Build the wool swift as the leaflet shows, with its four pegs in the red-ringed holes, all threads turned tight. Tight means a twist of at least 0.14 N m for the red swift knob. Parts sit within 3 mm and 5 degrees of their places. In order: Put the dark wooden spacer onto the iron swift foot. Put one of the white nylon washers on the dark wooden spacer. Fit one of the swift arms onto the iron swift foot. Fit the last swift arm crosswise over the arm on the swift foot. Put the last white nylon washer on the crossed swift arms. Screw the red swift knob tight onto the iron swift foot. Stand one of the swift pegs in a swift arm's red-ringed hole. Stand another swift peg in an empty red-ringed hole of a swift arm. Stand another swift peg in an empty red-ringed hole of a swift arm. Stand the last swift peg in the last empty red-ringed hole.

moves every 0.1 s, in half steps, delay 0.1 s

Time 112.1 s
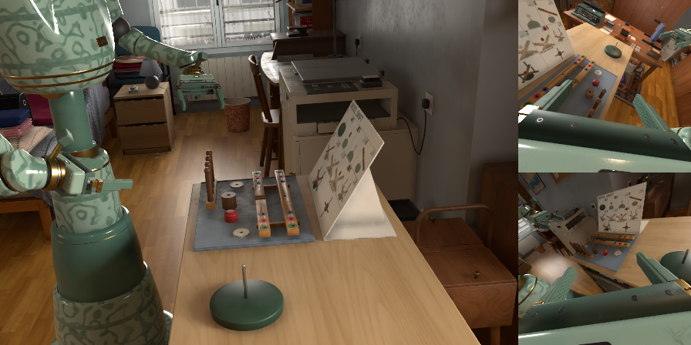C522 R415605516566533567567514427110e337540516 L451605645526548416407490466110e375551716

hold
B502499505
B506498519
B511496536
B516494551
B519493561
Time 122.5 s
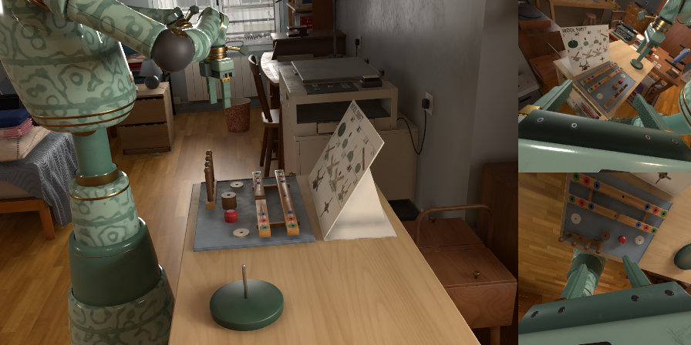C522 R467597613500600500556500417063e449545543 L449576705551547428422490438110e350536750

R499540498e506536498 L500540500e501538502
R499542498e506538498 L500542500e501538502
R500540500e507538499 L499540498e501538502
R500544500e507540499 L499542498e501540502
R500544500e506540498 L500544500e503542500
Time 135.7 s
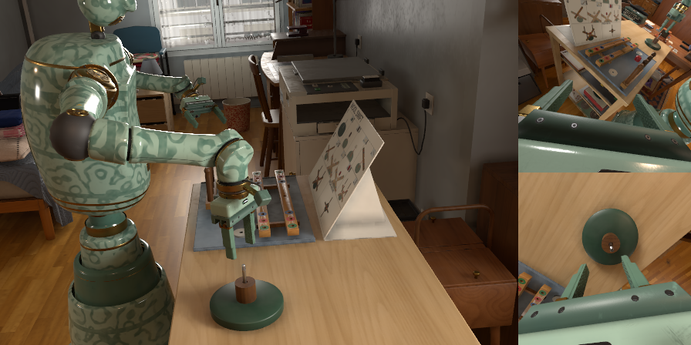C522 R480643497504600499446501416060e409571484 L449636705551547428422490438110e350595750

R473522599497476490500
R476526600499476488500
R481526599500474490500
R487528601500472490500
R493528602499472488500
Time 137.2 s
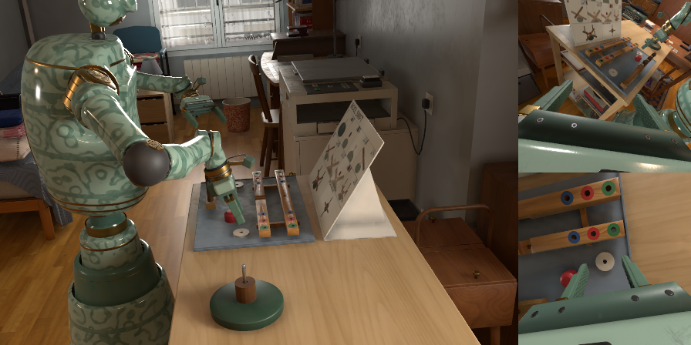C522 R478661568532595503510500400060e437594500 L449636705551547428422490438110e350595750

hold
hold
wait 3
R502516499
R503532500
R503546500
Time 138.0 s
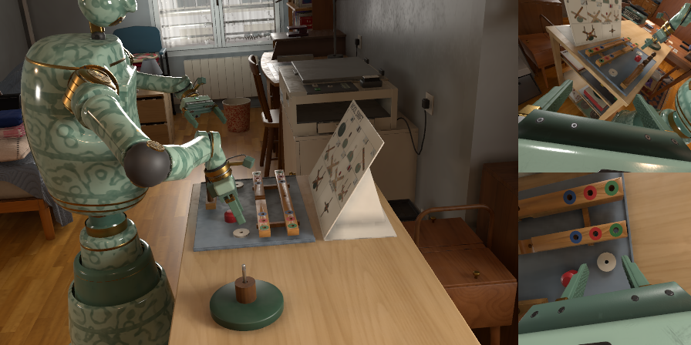C522 R478664568532595503510500401060e437595500 L449636705551547428422490438110e350596750

R503550500
R500540500
R500524500
R500510500
hold
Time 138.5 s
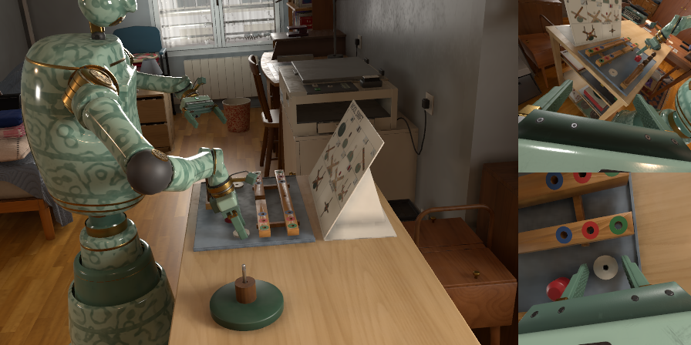C522 R479673568532595504510500401060e437599502 L449636705551547428422490438110e350596750

hold
R499500498500502500460
R499500498500502500460
R500500500500500500460
R500500500500500500490
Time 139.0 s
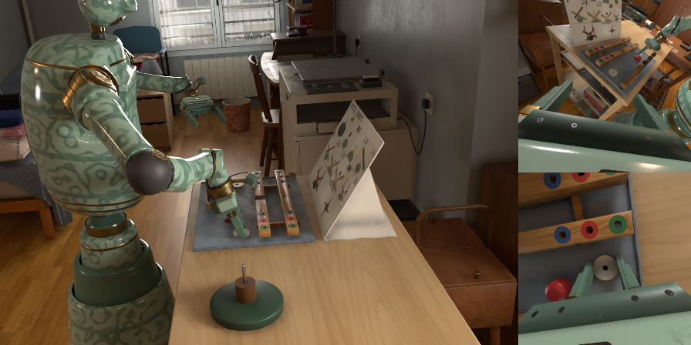C522 R478673568532595503510500400042e437599502 L449636705551547428422490438110e350596750

R500492500500500500490
R499478498500500500490
R505460481500504500500
R512448453500512500500
R516444426500518500500
R519444414500522500500
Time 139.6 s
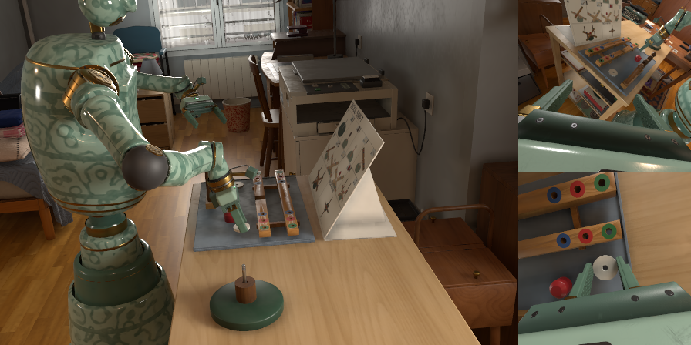C522 R480666563533595502506500400042e435594498 L449636705551547428422490438110e350596750

R520446408500522500500
R522448407500522500500
R520452406500524500500
R518454402500524500500
R512458402500524500500
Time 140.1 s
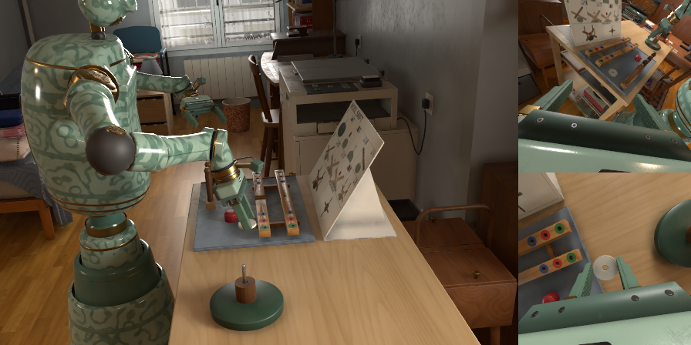C522 R485652539533594496485500401042e422581489 L449636705551547428422490438110e350596750

R510462399498526501500
R503470396498528501500
R496478394500530500500
R490484393500530500500
R488486393499530498500
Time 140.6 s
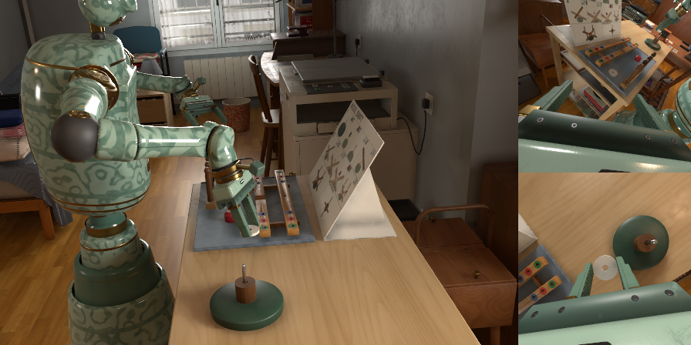C522 R486642511530595488461501408042e409572484 L449636705551547428422490438110e350596750

R489496402497528500500
R491510421500522500500
R493522449500514500500
R497524477
R498518494498502501500
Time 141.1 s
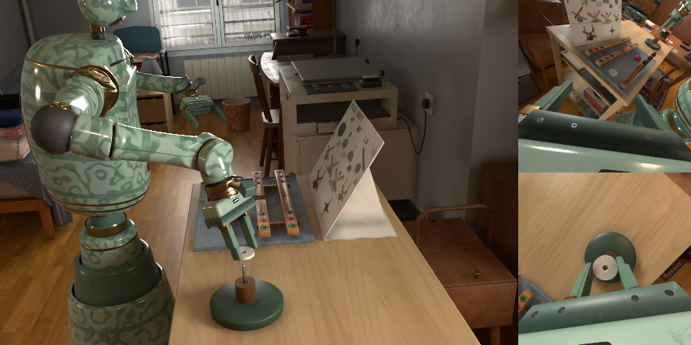C522 R484643488527595482442501419042e402568483 L449636705551547428422490438110e350596750

hold
R500502500
R500500500
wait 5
R497504500
R496508501499502498500
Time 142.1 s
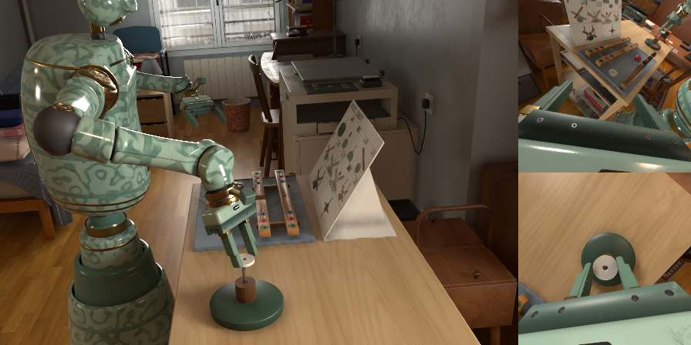C522 R483646488526595481441500419042e403568483 L449636705551547428422490438110e350596750

R497510500
R500510500
R500512500
R500510500
R497508500
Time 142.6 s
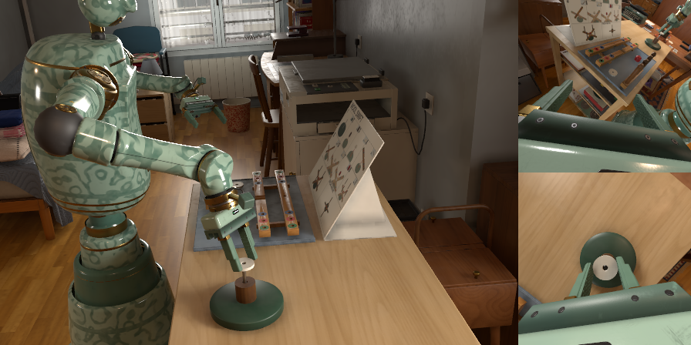C522 R483648488527594480440500420042e404569483 L449636705551547428422490438110e350596750

R500504500
hold
hold
hold
hold
R499512498
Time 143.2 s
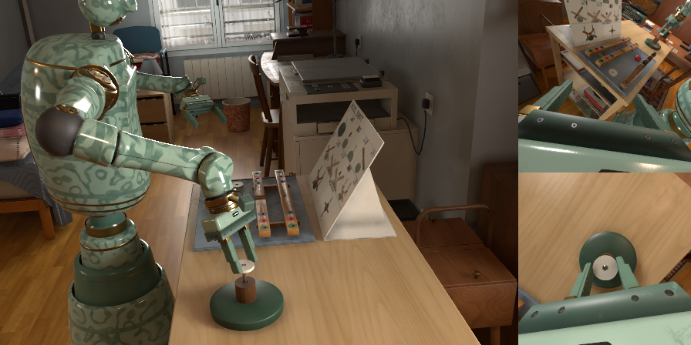C522 R483650488527594480440500420042e404569483 L449636705551547428422490438110e350596750

R499526498
R500536500
R498544501
R500540500501500502500
R499518498
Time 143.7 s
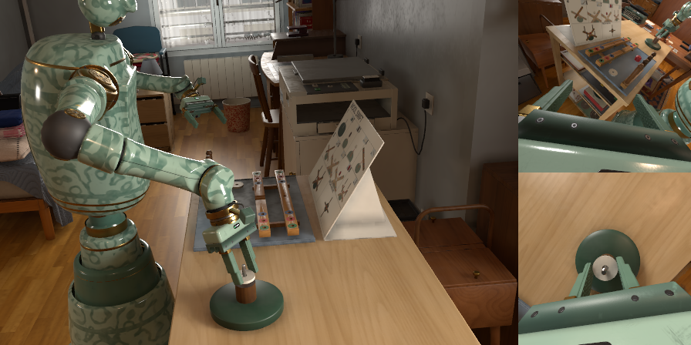C522 R483657488526594480440500420042e406571484 L449636705551547428422490438110e350596750

R497506500
R500502500
hold
hold
R500502500500500500516
hold
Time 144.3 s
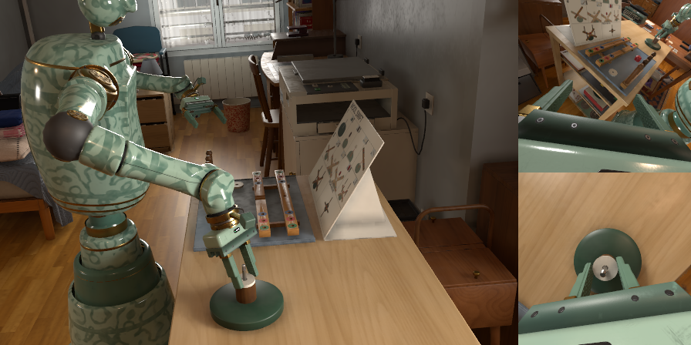C522 R483659488527594481440501420042e407572484 L449636705551547428422490438110e350596750

hold
hold
hold
hold
hold
R500482500
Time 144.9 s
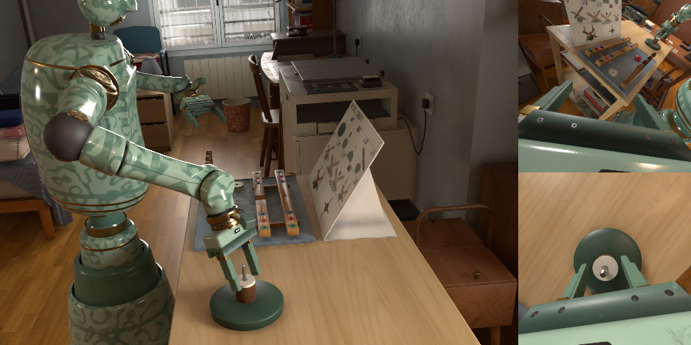C522 R483659488527594481440501420058e407572484 L449636705551547428422490438110e350596750

R500462503
R496438518500502500500
R494424538500508500497
R493438566500514500500
R490462591498518501500
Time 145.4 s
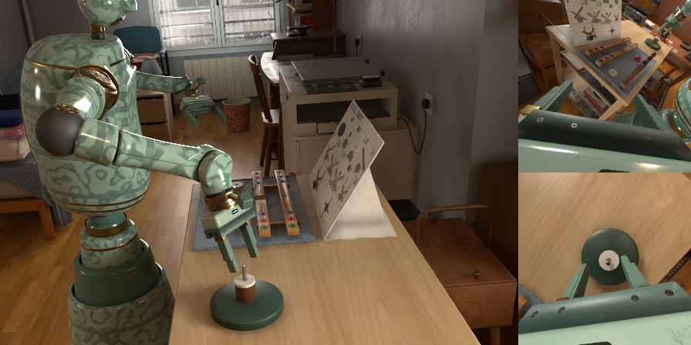C522 R483647492527594480438501421055e404568483 L449636705551547428422490438110e350596750

R490484604498520501500
R491492609500522500496
R489496610500522500500e565536515
R488498608500520500497
R492500607500520500500
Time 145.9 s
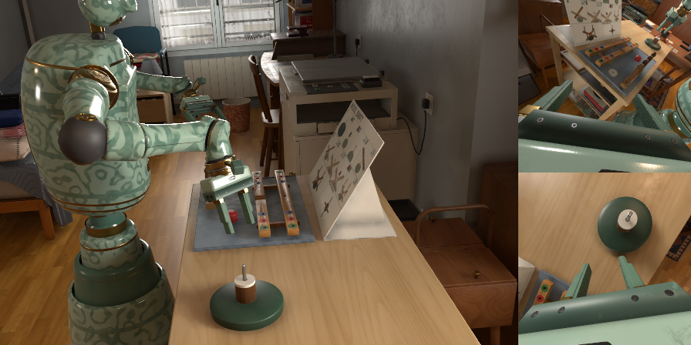C522 R480642522522594474423500436048e419577487 L449636705551547428422490438110e350595750

R494504606501522502500
R497506606500522500500
R501508608500522500500
R502510607500522500500
R507512606500522500497
